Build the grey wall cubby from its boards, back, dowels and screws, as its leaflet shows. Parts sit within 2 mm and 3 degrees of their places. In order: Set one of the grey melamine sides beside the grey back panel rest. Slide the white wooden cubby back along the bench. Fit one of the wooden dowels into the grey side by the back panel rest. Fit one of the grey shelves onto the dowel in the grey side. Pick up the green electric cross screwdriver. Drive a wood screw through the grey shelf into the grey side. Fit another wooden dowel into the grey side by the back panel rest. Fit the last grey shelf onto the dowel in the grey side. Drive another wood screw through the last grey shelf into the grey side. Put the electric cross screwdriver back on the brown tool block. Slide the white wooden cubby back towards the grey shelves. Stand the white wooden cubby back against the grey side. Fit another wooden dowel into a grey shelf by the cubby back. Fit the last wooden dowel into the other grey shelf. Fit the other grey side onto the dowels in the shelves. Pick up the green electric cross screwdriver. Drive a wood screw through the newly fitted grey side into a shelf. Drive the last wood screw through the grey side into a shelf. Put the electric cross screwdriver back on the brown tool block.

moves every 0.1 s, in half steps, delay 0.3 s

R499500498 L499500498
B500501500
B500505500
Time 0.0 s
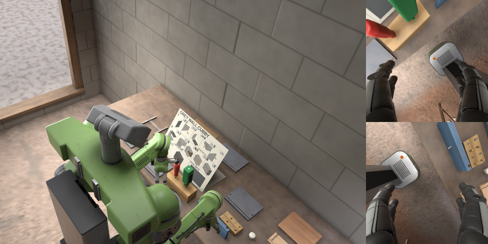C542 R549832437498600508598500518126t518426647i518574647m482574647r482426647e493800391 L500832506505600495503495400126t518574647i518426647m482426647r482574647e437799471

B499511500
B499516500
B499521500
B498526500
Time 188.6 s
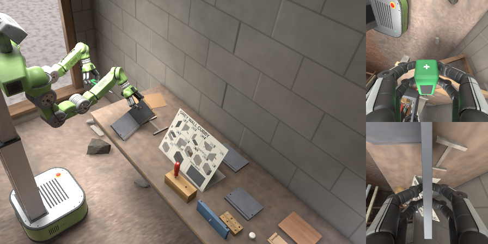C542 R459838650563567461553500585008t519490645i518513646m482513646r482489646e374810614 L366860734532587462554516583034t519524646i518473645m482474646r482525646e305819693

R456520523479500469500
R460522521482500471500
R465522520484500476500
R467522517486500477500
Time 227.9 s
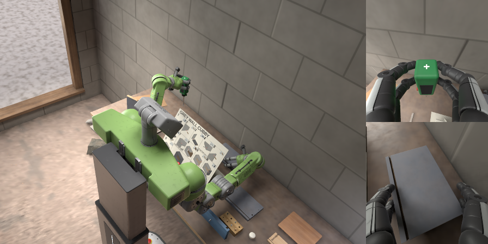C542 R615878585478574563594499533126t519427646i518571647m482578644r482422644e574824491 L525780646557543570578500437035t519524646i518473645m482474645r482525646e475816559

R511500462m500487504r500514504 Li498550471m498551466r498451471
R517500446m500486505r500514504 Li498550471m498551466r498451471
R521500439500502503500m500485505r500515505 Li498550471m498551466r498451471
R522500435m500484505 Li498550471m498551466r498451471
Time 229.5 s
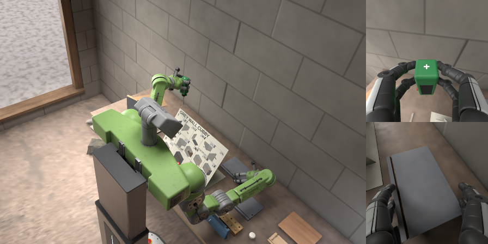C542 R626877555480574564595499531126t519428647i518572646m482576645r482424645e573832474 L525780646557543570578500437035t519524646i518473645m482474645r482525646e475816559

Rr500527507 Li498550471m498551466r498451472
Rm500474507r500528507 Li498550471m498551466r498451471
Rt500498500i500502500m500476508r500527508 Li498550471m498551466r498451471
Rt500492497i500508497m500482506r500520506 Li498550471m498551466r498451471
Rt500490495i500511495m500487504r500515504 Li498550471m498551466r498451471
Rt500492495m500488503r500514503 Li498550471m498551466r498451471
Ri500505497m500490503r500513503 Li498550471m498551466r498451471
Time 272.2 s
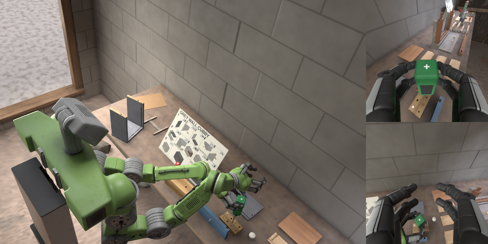C542 R598761459577542548552500415038t518473646i518527647m482527647r482473646e499792419 L595821469582548469464502407035t518524646i518473645m482474645r482525646e466797487

hold
hold
hold
hold
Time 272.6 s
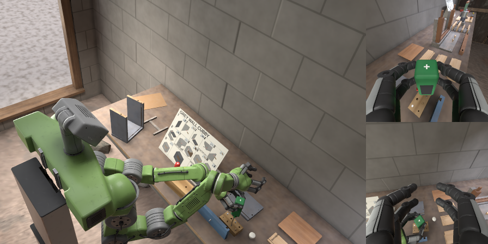C542 R598761459577542548552500415038t518473646i518527647m482527647r482473646e499792419 L595824469582548469464501407035t518524646i518473645m482474645r482525646e465799487

hold
L494496500
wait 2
L496498502
L497500500
L497502500
L497504500
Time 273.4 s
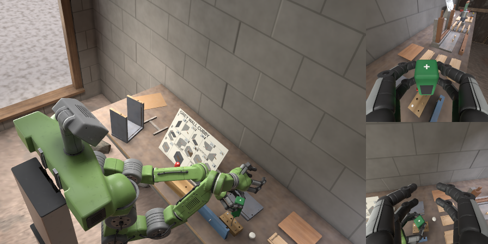C542 R598761459577542548552500415038t518473646i518527647m482527647r482473646e499792419 L594824469582548469464501407035t518524646i518473645m482474645r482525646e465799487

L497506500
L497510500
L496512499
hold
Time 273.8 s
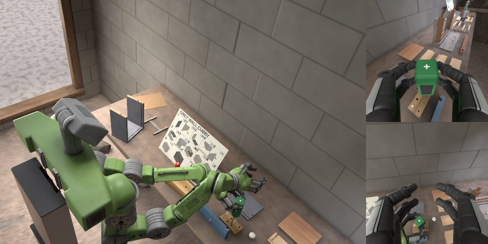C542 R598761459577542548552500415038t518473646i518527647m482527647r482473646e499792419 L595825469583547469464501407035t518524646i518473645m482474645r482525646e465799487

Lt500463481i499550470m499551466r499451471
hold
hold
hold
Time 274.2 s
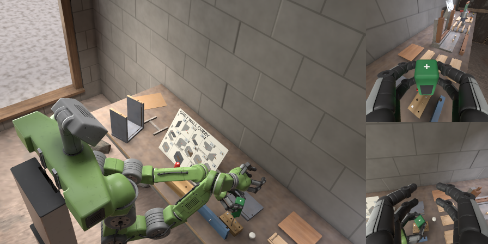C542 R598761459577542548552500415038t518473646i518527647m482527647r482473646e499792419 L595825469583547469465501407035t518524646i518473645m482474645r482525646e465799487

L494506500
hold
hold
hold
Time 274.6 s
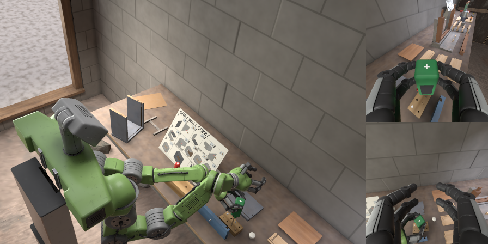C542 R598761459577542548552500415038t518473646i518527647m482527647r482473646e499792419 L595825469583547469465501407035t519524646i518473645m482474645r482525646e465799487

hold
hold
hold
Li499550470m499551466r499451470
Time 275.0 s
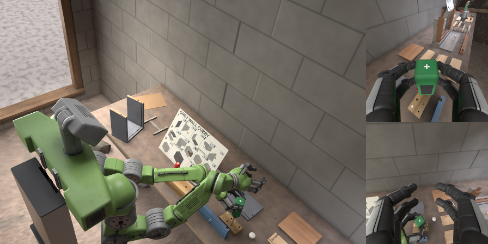C542 R598761459577542548552500415038t518473646i518527647m482527647r482473646e499792419 L595825469583547469465501407035t519524646i518473645m482474645r482525646e465799487

Li499550470m499551466r499451470
L496492499i499550470m499551466r499451470
L494470500i499550470m499551466r499451470
L497448500i499550470m499551466r499451470
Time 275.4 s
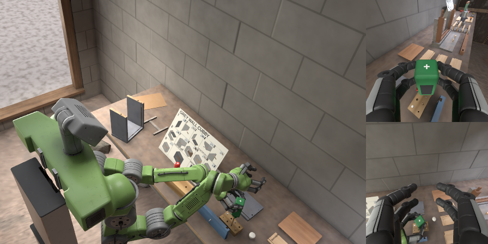C542 R598761459577542548552500415038t518473646i518527647m482527647r482473646e499792419 L595825469583547469465501407035t519524646i518473645m482474645r482525646e465799487

L496438502i499550470m499551466r499451470
L494442500i499550470m499551466r499451470
L494442500i499550470m499551466r499451470
L496456499i499550470m499551466r499451470
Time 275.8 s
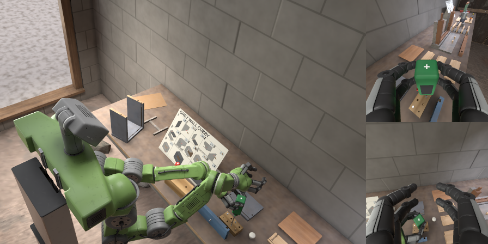C542 R598761459577542548552500415038t518473646i518527647m482527647r482473646e499792419 L595819469582548469464501407035t519524646i518473645m482474645r482525646e465798487

Li499550470m499551466r499451470
Li499550470m499551466r499451470
L496496502i499550470m499551466r499451470
Li499550470m499551466r499451470
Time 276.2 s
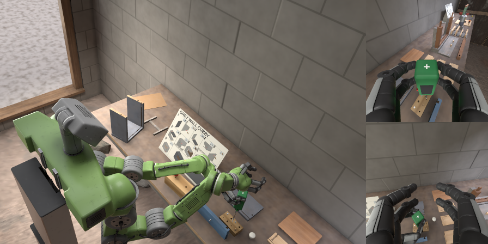C542 R598761459577542548552500415038t518473646i518527647m482527647r482473646e499792419 L594809469582547469464501407035t519524646i518473645m482474645r482525646e466794487

L494496500i499550470m499551466r499451470
Li499550470m499551466r499451470
Li499550470m499551466r499451470
L489492509i499550470m499551466r499451470
L463476545500498500500i499550470m499551466r499451470
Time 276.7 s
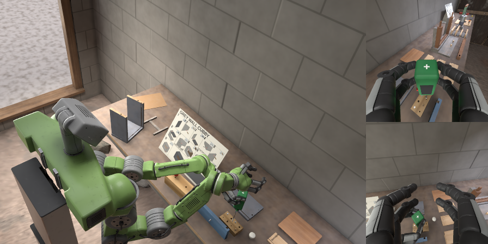C542 R598761459577542548552500415038t518473646i518527647m482527647r482473646e499792419 L594809469582548469464501407035t519524646i518473645m482474645r482525646e466794487

L439460582500496500500i499550470m499551466r499451470
L422452604498494499500i499550470m499551466r499451470
L415448612500492497500i499550470m499551466r499451470
Re503498500 L410444615501490498500i499550470m499551466r499451470e452520543
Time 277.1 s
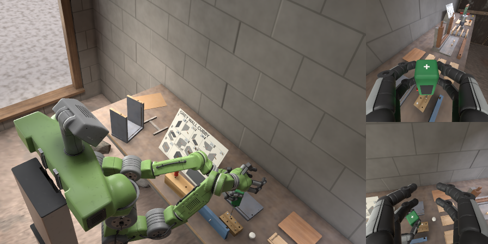C542 R598761459577542548553500415038t518473646i518527647m482527647r482473646e499792419 L590807476583548470466501406035t519524646i518473645m482474645r482525646e464795489

L406442620500488500500i499550470m499551466r498451470
L403442623500486500500i499550470m499551466r498451470
L399440624501482498500i498550470m499551466r498451470
L398440623501480498500i498550470m499551466r498451470
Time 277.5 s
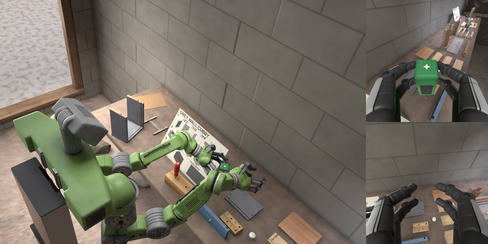C542 R598761459577542548553500415038t518473646i518527647m482527647r482473646e499792419 L571795500585546476472502404035t519524646i518473645m482474645r482525646e452801498

L399442616500478500500i498550470m499551466r498451470
L405446606500474500500i498550470m499551466r498451470
L411452595501472498500i498550470m499551466r498451470
Re502498501 L418456585501472498500i498550470m499551466r498451470e473496519
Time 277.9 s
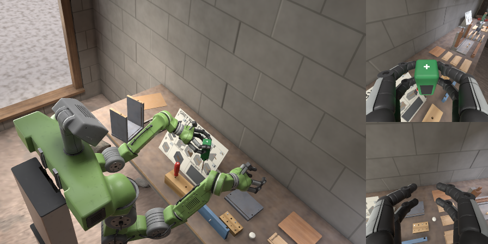C542 R598761459577542548553500415038t518473646i518527647m482527647r482473646e499792419 L550783527588545488485502401035t519524646i518473645m482474645r482525646e440801506

L423460576500472500500i498550470m498551466r498451470
L428464570500470500500i498550470m498551466r498451470
L432468565500470500500i498550471m498551467r498451471
L438468562500470497500i498550471m498551467r498451471
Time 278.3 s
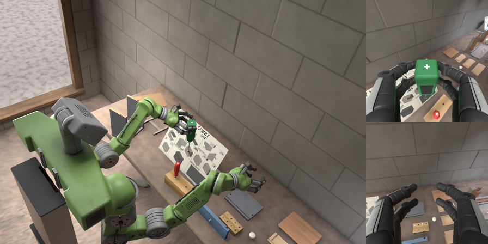C542 R598761459577542548553500415038t518473646i518527647m482527647r482473646e499792419 L532774547589544506506503400035t519524646i518473645m482474645r482525646e432800510

L441472558500472497500i498550470m498551466r498451470
L444474555500474497500i498550470m498551466r498451470
L447478555498474499500i498550470m498551466r498451470
L450480554498476499500i498550471m498551467r498451471
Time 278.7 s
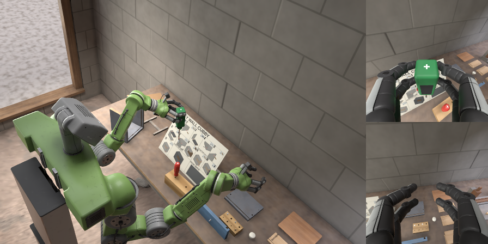C542 R598761459577542548552500415038t518473646i518527647m482527647r482473646e499792419 L518767562586544525527502404035t519524646i518473645m482474645r482525646e427799512

L453480554498480499500i498550471m498551467r498451471
Re502498501 L454480553500482497500i498550470m498551466r498451470e496494520
L459482547500484497500i498550470m498551466r498451470
L475488526500490500500i498550470m498551466r498451470
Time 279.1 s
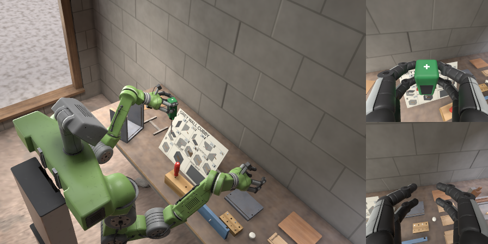C542 R598761459577542548552500415038t518473646i518527647m482527647r482473646e499792419 L507763575581543540544501410035t519524646i518473645m482474645r482525646e424797514

L492496506500496500500i498550471m498551467r498451471
Li498550471m498551467r498451471
L498498496i498550470m498551466r498451470
Li498550470m498551466r498451470
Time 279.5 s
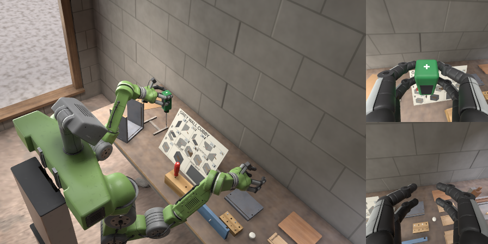C542 R598761459577542548552500415038t518473646i518527647m482527647r482473646e499792419 L500760583577543547552500414035t519524646i518473645m482474645r482525646e423795517

Li498550470m498551466r498451470
Li498550471m498551467r498451471
R496496499 L497498497i498550471m498551467r498451471
Li498550471m498551467r498451471
Li498550470m498551466r498451470
Li498550470m498551466r498451470
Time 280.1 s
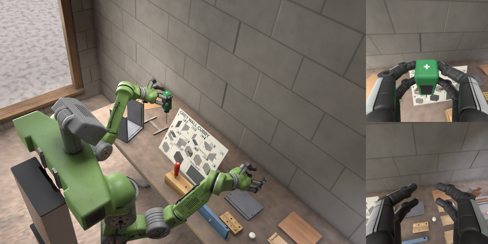C542 R598761459577542548552500415038t518473646i518527647m482527647r482473646e499792419 L500760583578542547552500415035t519524646i518473645m482474645r482525646e423796517

Li498550471m498551467r498451471
Li498550471m498551467r498451471 B500501500
Li498550471m498551467r498451471 B500505500
Li498550470m498551466r498451470 B499511500
Li498550470m498551466r498451470 B498517500
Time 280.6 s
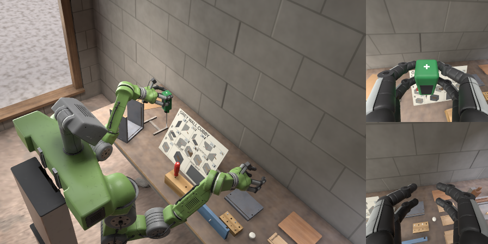C542 R598761459577542548552500415038t518473646i518527647m482527647r482473646e499792419 L500760583578542547552500415035t519524646i518473645m482474645r482525646e423796517

Lt501463481i498550471m498551467r498451471 B498522500
Li498550471m498551467r498451471 B498527500
Lt500463481i498550470m498551466r498451470 B498531500
Li498550470m498551466r498451470 B497536500
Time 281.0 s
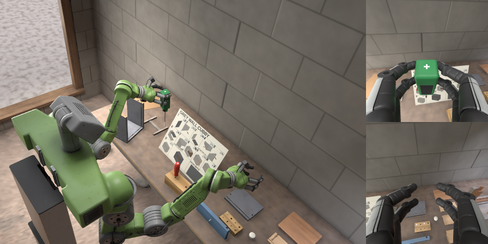C542 R594761462577542548552500415038t518473646i518527647m482527647r482473646e495792422 L497760586577542547552500415035t519524646i518473645m482474645r482525646e420796520

Li498550470m498551466r498451470 B497541500
L496498499i498550470m498551466r498451470 B497545500
Li498550470m498551466r498451470 B496549501
Li498550470m498551466r498451470 B496553501
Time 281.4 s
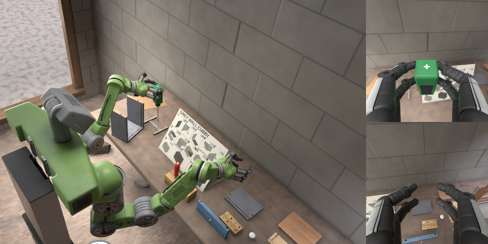C542 R584761473577542548552500415038t518473646i518527647m482527647r482473646e486792432 L486761596577542547552500415035t519524646i518473645m482474645r482525646e410796529

Li498550470m498551466r498451470 B496557500
Li498550470m498551466r498451470 B495560500
Li498550470m498551466r498451470 B495562500
Li498550470m498551466r498451470 B495564500
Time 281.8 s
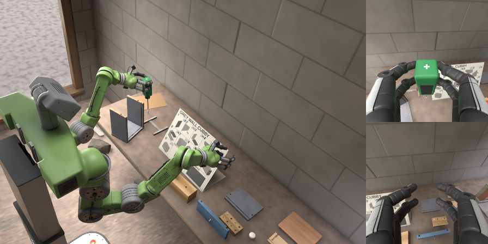C542 R567761489577542548553500415038t518473646i518527647m482527647r482473646e471792447 L470761612577542547552500415035t519524646i518473645m482474645r482525646e395796544

Li498550470m498551466r498451470 B495566500
Li498550470m498551466r498451470 B495567501
Li498550471m498551467r498451471 B495569501
Li498550471m498551467r498451471 B495569500
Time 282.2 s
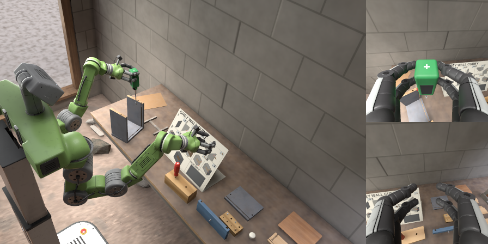C542 R547761508577542548553500415038t518473646i518527647m482527647r482473646e451792465 L450761631577542547552500415035t519524646i518473645m482474645r482525646e375796563

Li498550470m498551466r498451470 B495570500
Li498550470m498551466r498451470 B494570500
R497498497 Li498550470m498551466r498451470 B494569500
Li498550471m498551467r498451471 B495567500
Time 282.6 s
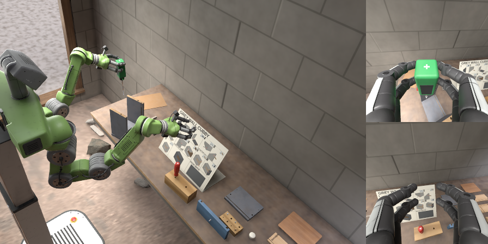C542 R526761529577542548553500415038t518473646i518527647m482527647r482473646e429792486 L428761652577542547552500415035t519524646i518473645m482474645r482525646e353796584

Li498550471m498551467r498451471 B495566501
Li498550470m498551466r498451470 B495565501
Li498550470m498551466r498451470 B495562500
Li498550470m498551466r498451470 B496560500
